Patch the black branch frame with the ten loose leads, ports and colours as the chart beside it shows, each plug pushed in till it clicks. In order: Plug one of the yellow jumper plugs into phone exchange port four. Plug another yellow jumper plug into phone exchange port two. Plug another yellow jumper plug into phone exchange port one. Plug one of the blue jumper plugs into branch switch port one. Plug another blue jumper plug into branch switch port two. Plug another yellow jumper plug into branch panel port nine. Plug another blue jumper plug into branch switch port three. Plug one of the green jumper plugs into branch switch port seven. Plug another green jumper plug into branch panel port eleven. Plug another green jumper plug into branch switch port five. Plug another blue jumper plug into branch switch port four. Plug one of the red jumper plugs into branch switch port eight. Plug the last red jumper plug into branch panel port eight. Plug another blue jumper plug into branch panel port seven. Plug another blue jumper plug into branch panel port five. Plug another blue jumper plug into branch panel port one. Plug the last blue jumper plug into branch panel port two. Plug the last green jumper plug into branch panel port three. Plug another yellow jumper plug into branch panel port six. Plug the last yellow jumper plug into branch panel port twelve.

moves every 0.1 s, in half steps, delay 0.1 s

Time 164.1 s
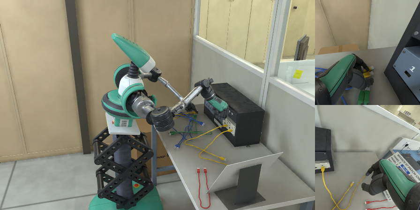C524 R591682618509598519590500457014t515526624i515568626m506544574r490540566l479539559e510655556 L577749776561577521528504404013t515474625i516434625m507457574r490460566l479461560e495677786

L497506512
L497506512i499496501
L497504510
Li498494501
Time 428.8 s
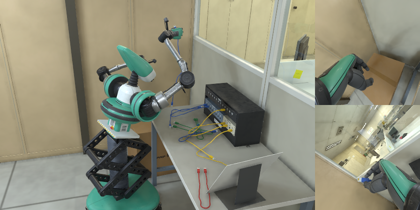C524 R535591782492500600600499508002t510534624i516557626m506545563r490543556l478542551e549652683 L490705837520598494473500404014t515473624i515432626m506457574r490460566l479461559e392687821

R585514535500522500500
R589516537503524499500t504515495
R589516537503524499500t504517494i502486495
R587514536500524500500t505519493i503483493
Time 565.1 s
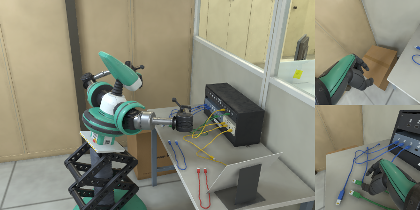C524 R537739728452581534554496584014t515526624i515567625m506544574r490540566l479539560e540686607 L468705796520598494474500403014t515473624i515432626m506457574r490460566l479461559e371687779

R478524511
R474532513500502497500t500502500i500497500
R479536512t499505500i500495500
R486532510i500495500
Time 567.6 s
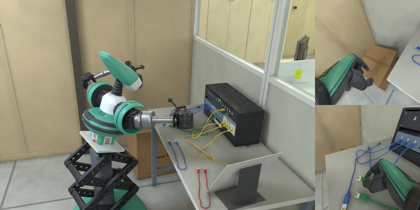C524 R532740732456582537560496580002t515534624i516557626m507545563r490541557l478542551e541684611 L468705796520598494474500403014t515473624i515432626m506457574r490460566l479461559e371687779

R534378500500544500500e489448488
R540374499500550500500e489446492
R542376496500554500500e486446502
R543392494499556502500e490452507
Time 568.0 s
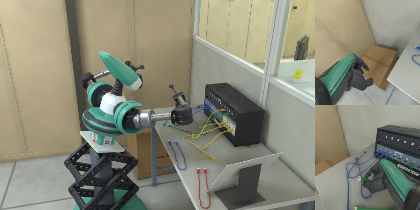C524 R540715732469582549582496558002t514534624i516557626m507545563r490542556l478542551e539675608 L468705796520598494474500403014t515473624i515432626m506457574r490460566l479461559e371687779

R546422493500558500500e492458519
R552460493500558500500e494466530
R556504493500558500500
R556532493500558500500
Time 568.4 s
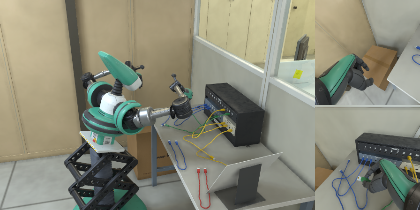C524 R551701730490581558598497520002t514534624i516557626m507545563r490542556l478542551e537666611 L468705796520598494474500403014t515473624i515432626m506457574r490460566l479461559e371687779

R552544493500552500500
R542542493498544499500
R529532494497530500500
R515518496498518499500
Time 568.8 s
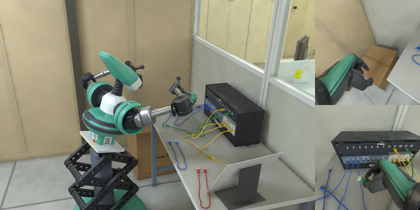C524 R562709729510581558599498486002t514534624i516557626m507545563r490542556l478542551e538666618 L468705796520598494474500403014t515473624i515432626m506457574r490460566l479461559e371687779

R507510497500508500500
hold
hold
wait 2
B504502499
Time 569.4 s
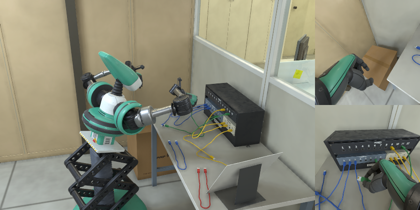C524 R563711729513581557598498481002t514534624i516557626m507545563r490542556l478542551e538667621 L468705796520598494474500403014t515473624i515432626m506457574r490460566l479461559e371687779

B512506499
B521510499
R503504507 B527514499
B532516499
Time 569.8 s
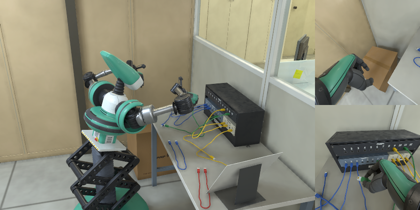C524 R566711734513581557598498480002t514534624i516557626m507545563r490542556l478542551e541667625 L471705801520598495474500403014t515473624i515432626m506457574r490460566l479461559e373687783

B533516499
B532515499
B528514499
B523512499
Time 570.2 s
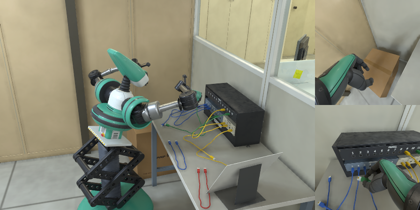C524 R574711747513581557598498480002t514534624i516557626m507545563r490542556l478542551e547667637 L479705814520598494474500404014t515473624i515432626m506457574r490460566l479461559e381687796

Rt504524491r500501499 B515508499
hold
hold
hold
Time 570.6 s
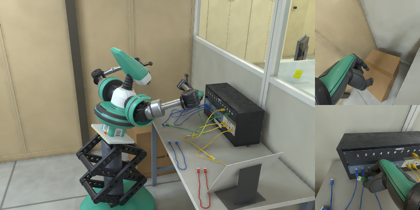C524 R577711752513581557598498480002t515534624i516557626m507545563r490543556l478542551e551667644 L482705820520598494474499404014t515473624i515432626m506457574r490460566l479461559e385687803

hold
hold
hold
hold
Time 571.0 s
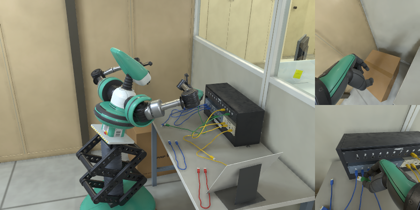C524 R577711751513581557598498480002t515534624i516557626m507545563r490543556l478542551e551667644 L482705819520598494474500404014t515473624i515432626m506457574r490460566l479461559e385687803

hold
hold
R500498500
hold
hold
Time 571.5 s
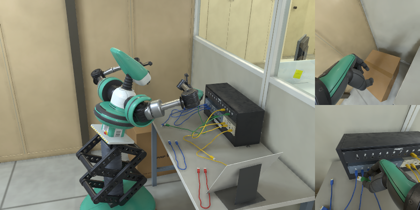C524 R577711751513581557598498480002t515534624i516557626m507545563r490543556l478542551e551667644 L482705819520598494474500404014t515473624i515432626m506457574r490460566l479461559e385687803

hold
hold
hold
hold
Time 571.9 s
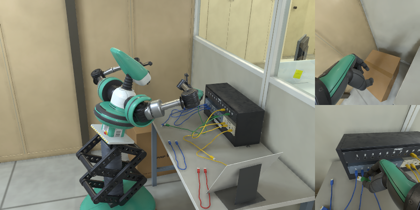C524 R577711751513581557598498480002t515534624i516557626m507545563r490543556l478542551e551667644 L482705819520598494474500404014t515473624i515432626m506457574r490460566l479461559e385687803

R501502496500506500500
R501506491500514500500
R503512485500526500500
R505516479500536500500
R507520473500546500500
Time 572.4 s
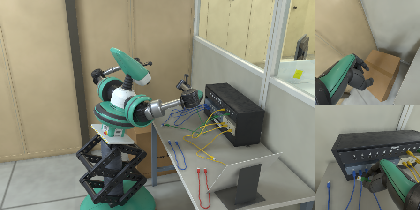C524 R577712749519581555596498470002t515534624i516557626m507545563r490543556l478542551e551666645 L482705819520598494474500404014t515473624i515432626m506457574r490460566l479461559e385687803

R509522470500554500500
R510524468500558500500
R512524469500558500500 L500498500
R512524469501556498500
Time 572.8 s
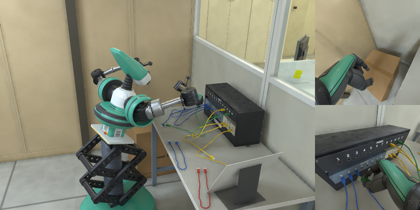C524 R580717743537581546579499439002t515534624i516557626m507545563r490543556l478542551e551667653 L482705819520598494474500404014t515473624i515432626m506457574r490460566l479461559e385687803

R512524469500556500500e490496549
R512524469500558500500e485486550
R513522470500556500500e481480552
R517524475500548500500e484490545
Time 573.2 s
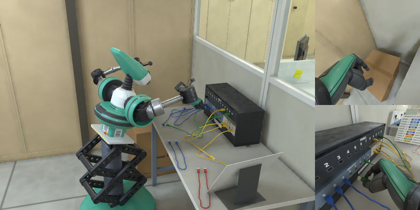C524 R583722736552581528548499412002t515534624i516557626m507545563r490543556l478542551e549667663 L482705819520598494474500404014t515473624i515432626m506457574r490460566l479461559e385687803

R526520484500540500500e485496543
R530518492500528500500
R533514498500516500500
R526512501
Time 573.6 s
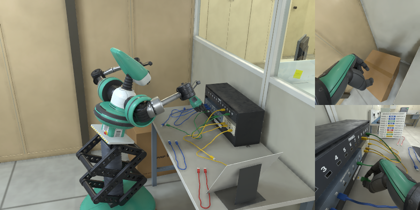C524 R588727732558581512521499402002t515534624i516557626m507545563r490543556l478542551e546666672 L482705819520598494474500404014t515473624i515432626m506457574r490460566l479461559e385687803

R520508502500502500500
hold
hold
hold
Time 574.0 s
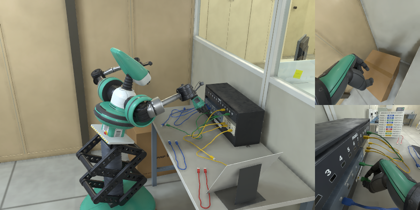C524 R592729732558581510517499402002t515534624i516557626m507545563r490543556l478542551e546669674 L482705819520598494474500404014t515473624i515432626m506457574r490460566l479461559e385687803

R500498500
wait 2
R506498502498500503500
R512496504495500507500
R514496505
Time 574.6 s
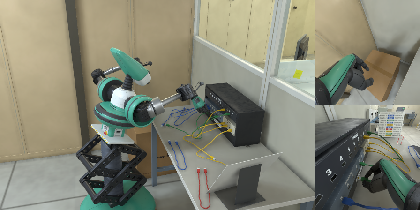C524 R593728732558581509517499402002t515534624i516557626m507545563r490543556l478542551e546669674 L482705819520598494474500404014t515473624i515432626m506457574r490460566l479461559e385687803

R512498504
R510498502
R510498502
R509498501
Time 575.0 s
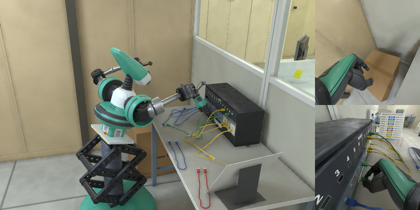C524 R595728733556583508518498402002t515534624i516557626m507545563r490543556l478542551e546670676 L482705819520598494474500404014t515473624i515432626m506457574r490460566l479461559e385687803

R509498501
R509498501
R509498501
R506500502
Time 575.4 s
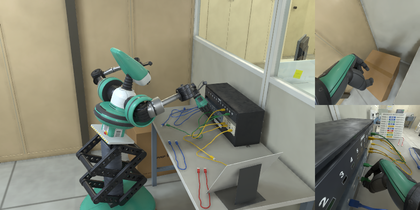C524 R597728733556583508518498402002t514535624i516557626m507545563r490543556l478542551e546670676 L482705819520598494474500404014t515473624i515432626m506457574r490460566l479461559e385687803

hold
hold
hold
R512502504503504499500t506529487i506471485
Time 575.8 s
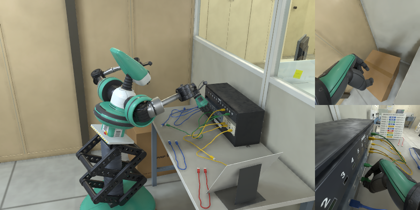C524 R597728734556583508518498402002t514535624i516557626m507545563r490543556l478542551e546670676 L482705819520598494474500404014t515473624i515432626m506457574r490460566l479461559e385687803

R518504505506508499500t506530486i506470484
R521506508507510500500t507531486i507469484
R525504510507510500500t507530486
R526504511507508500500
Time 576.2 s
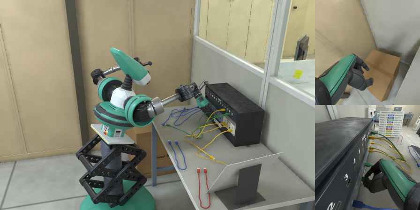C524 R599728734556583508513501401001t513536623i516558626m507545563r490543556l478542551e545672678 L482705819520598494474500404014t515473624i515432626m506457574r490460566l479461559e385687803

R525504510507508500500
R523504509506506499500t508528488i507467483
R523504509504504498500
hold
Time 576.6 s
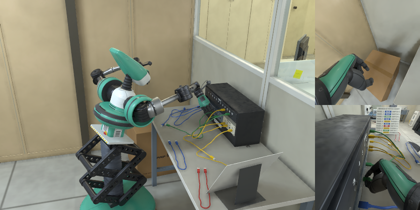C524 R601728735556583507507504400000t508539622i515560626m507545563r490543556l478542551e544674681 L481704819521598494473500404014t515473624i515432626m506457574r490460566l479461559e385687803

hold
Rt511524489i507465482
hold
R515506506t509519492i505473488
R508506503t504506498i502490497
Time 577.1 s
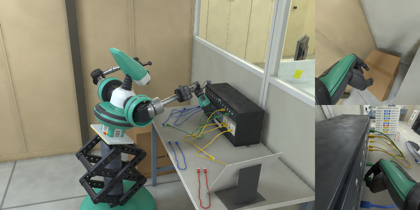C524 R602728735556583507506505400000t506540621i515561626m507545563r490543556l478542551e544674681 L481705819521598494474500404014t515473624i515432626m506457574r490460566l479461559e385687803

R498506499t501499500i499500500
R498506499t500498501i499500500
Rt500498500i499501499
Rt500498500i500501499
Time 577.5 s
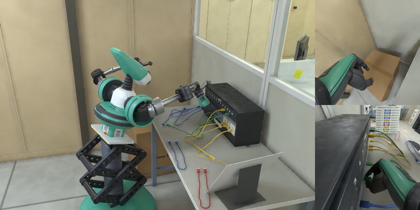C524 R602729735556582508506505400001t506538622i515563627m507545563r490543556l478542551e545673680 L482705819520598494474500404014t515473624i515432626m506457574r490460566l479461559e385687803

Rt502494500i500505499m500500502r500499501l500499501
Rt505492502i500504500m500501504r500499502l500499504
Rt507494502i500501499m500499507r500500505l500499503
R498498499t506496502m500499504r500499504l501499506
